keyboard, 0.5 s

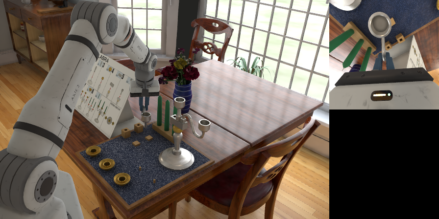R -66 636 1137, -4 98 21, -99 -1 -16, 10. Base. Camera 787, 1 49 87, 100 -3 0

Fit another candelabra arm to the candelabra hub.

> d21 r47 s35 e49 x10
